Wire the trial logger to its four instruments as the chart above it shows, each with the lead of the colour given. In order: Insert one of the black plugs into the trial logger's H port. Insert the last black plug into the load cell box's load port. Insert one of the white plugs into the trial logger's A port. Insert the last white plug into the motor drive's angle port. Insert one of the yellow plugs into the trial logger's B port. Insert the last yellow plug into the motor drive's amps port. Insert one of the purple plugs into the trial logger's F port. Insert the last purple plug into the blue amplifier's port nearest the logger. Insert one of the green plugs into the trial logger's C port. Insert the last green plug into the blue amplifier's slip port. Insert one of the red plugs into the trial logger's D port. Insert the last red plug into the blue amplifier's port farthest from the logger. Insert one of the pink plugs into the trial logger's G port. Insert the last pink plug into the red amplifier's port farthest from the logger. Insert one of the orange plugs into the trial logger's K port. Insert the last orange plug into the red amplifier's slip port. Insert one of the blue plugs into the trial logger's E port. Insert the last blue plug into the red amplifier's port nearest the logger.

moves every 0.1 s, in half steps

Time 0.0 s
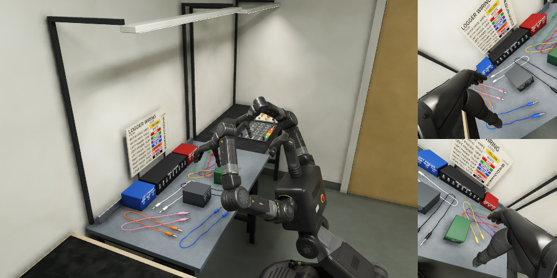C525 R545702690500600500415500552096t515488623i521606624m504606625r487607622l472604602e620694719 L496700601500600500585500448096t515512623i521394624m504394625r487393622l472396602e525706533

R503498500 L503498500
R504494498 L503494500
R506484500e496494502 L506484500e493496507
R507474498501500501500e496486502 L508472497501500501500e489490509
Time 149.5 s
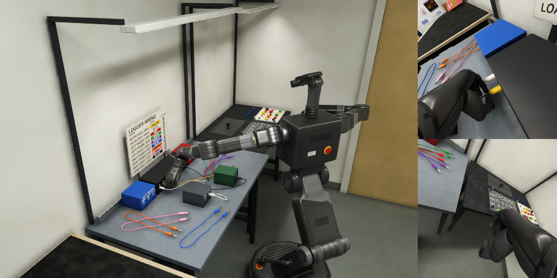C525 R645740777500600500433500575016t517525606i517569608m506543574r490540566l478539560e736686734 L437777664484598513542494591000t521461606i519443608m507457574r490460566l478461560e496694623

Lt499499500
hold
Lt498500500
L499498499t498506501i499494500
L494496500t498512502i499491500
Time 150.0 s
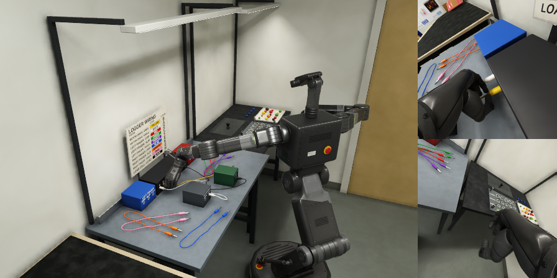C525 R645740777500600500433500575016t517525606i517569608m506543574r490540566l478539560e736686734 L437777664484598513542495591000t519464606i518441607m507457574r490460566l478461560e496694623

L494494500t498513502
L497496500t498507501i499494501
Lt499501499i499495501
Li499495501
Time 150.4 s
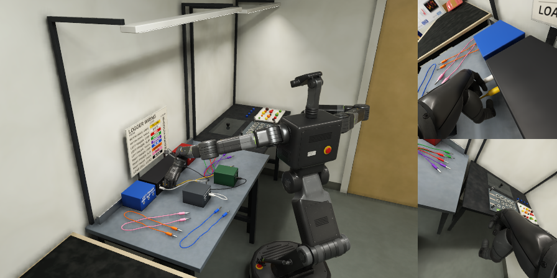C525 R645740777500600500433500575016t517525606i517569608m506543574r490540566l478539560e736686734 L436776664484598513542495591011t517473607i518436607m507457574r490460566l478461560e496694624

L501494496
L503488494t500499499
L507476493i499496502
L512462495i500500501
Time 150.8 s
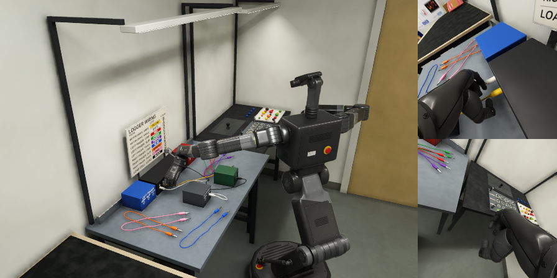C525 R645740777500600500433500574016t517525606i517569608m506543574r490540566l478539560e736686734 L437773663484598513542495591012t518472606i517432608m507457574r490460566l478461560e496693622

L515446495t500504500i500498500
L518434495t499504500i500499499
L519432493
L518438492
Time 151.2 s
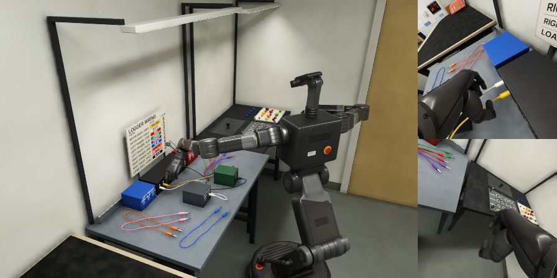C525 R645740777500600500433500574016t517525606i517569608m506543574r490540566l478539560e736686734 L440761662484598513542495591017t517475606i517431608m507457574r490460566l478461560e497688616

L514454494
L508466497
L506480500
hold
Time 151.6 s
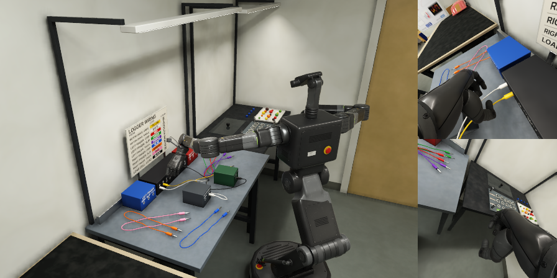C525 R645740777500600500433500575016t517525606i517569608m506543574r490540566l478539560e736686734 L442755661484598513542494591017t517475606i517431608m507457574r490460566l478461560e497685613

hold
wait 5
L501496501 B500500502
B502500508
B503501518
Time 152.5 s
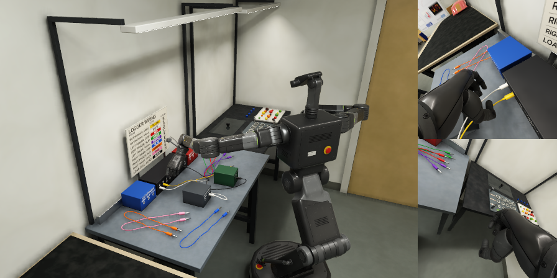C525 R644740777500600500433499574016t517525606i517569608m506543574r490540566l478539560e736686735 L441755660484598513541494591017t517475606i517431608m507457574r490460566l478461560e498685612

L501498501 B505502528
B506502537
B508502545
B509502552
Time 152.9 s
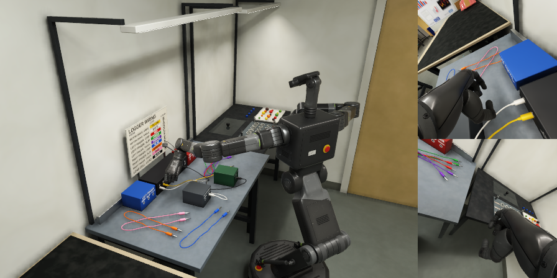C525 R628740780499600500425499566016t517525606i517569608m506543574r490540566l478539560e724686748 L440755642483598511531495595017t517475606i517431608m507457574r490460566l478461560e501685600

B510503559
B511503567
B512504572
B512504575
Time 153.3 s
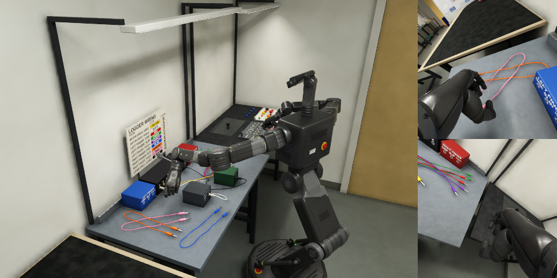C525 R600740781499600500414500550016t517525606i517569608m506543574r490540566l478539560e700686768 L442755609481598508512495599017t517475606i517431608m507457574r490460566l478461560e510685579

B513504578
B514504581
B514505582
B513505581
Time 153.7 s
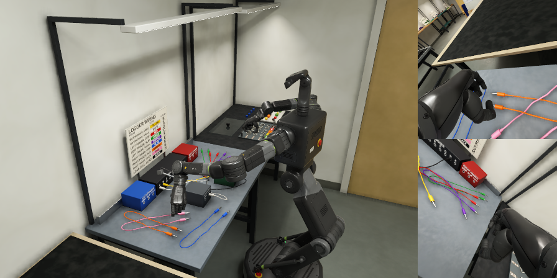C525 R565740775500600500404500528016t517525606i517569608m506543574r490540566l478539560e666686786 L453755570480598503488494599017t517475606i517431608m507457574r490460566l478461560e526685557

B513504580
B513504576
B512504572
B511503568
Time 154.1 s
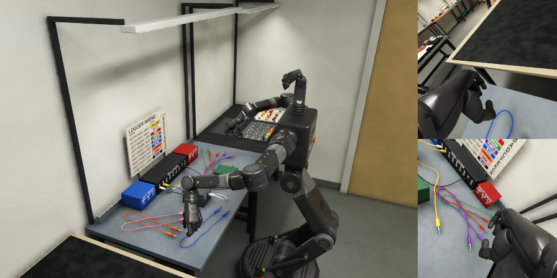C525 R535740761500600500400500505016t517525606i517569608m506543574r490540566l478539560e630686795 L473755535479598498465494594017t517475606i517431608m507457574r490460566l478461560e547685540

L501498501 B511503564
R501498501500500500500 B510503557
B508503549
B507502539
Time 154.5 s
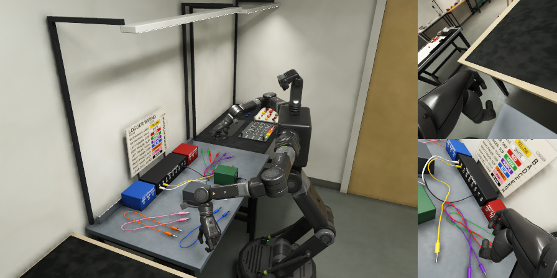C525 R514740746500600500401500488016t517525606i517569608m506543574r490540566l478539560e601686796 L493755513480598495450494586017t517475606i517431608m507457574r490460566l478461560e565685531

B505501531
B504501523
B502501513
hold
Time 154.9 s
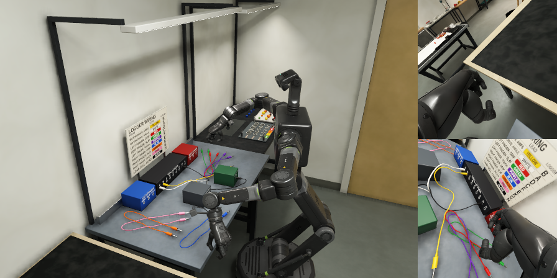C525 R506740738500600500402500481016t517525606i517569608m506543574r490540566l478539560e590686795 L502755505480598493444494582017t517475606i517431608m507457574r490460566l478461560e572685528

hold
hold
hold
hold
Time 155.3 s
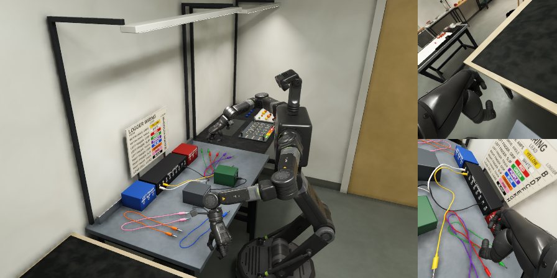C525 R506740738500600500402500481016t517525606i517569608m506543574r490540566l478539560e590686795 L502755505480598493444494582017t517475606i517431608m507457574r490460566l478461560e572685528

L497498516501506501500
L493500534504512504500
L489502560510522507500
L485502583515530508500
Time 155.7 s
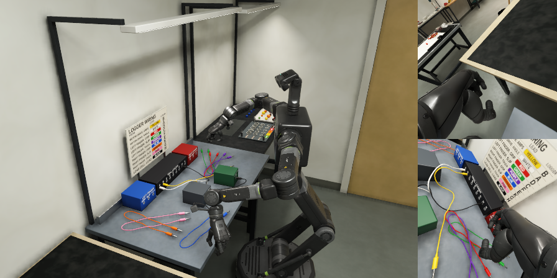C525 R506740738500600500402500481016t517525606i517569608m506543574r490540566l478539560e590686795 L500755511478597498451490586017t517475606i517431608m507457574r490460566l478461560e573684528

L480504606519540509500
L477504622522546509500
L473506629524548506500
L473506632526548504500
